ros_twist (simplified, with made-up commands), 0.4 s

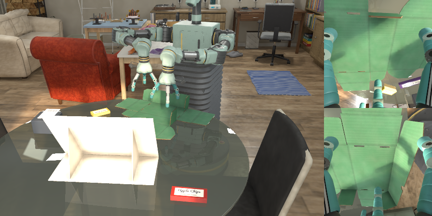R 509 -135 123, 1 0 -100, -87 50 -1, 142, tips 0 -80 147, 69 40 147, -69 40 147. L 633 58 121, 8 -6 -100, 85 52 4, 142, tips 0 82 147, 71 -41 147, -71 -41 147. Base. Camera 2006 712 762, -82 -40 -41, -44 90 -2

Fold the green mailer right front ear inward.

right_twist: {linear: {x: -0.151, y: -0.082, z: -0.006}, angular: {x: 0.00, y: 0.00, z: -0.59}}
right_gripper: {position: 0.138}
right_thumb: {thumb_x: 0.000, thumb_y: 0.003, thumb_z: -0.001}
right_index: {index_x: -0.004, index_y: -0.001, index_z: -0.001}
right_middle: {middle_x: 0.002, middle_y: -0.003, middle_z: -0.001}
left_twist: {linear: {x: -0.051, y: -0.041, z: 0.000}, angular: {x: 0.10, y: 0.08, z: -0.69}}
left_gripper: {position: 0.142}
left_thumb: {thumb_x: 0.000, thumb_y: 0.000, thumb_z: 0.000}
left_index: {index_x: 0.000, index_y: 0.000, index_z: 0.000}
left_middle: {middle_x: 0.000, middle_y: 0.000, middle_z: 0.000}
cmd_vel: {linear: {x: 0.000, y: 0.000}, angular: {z: 0.000}}
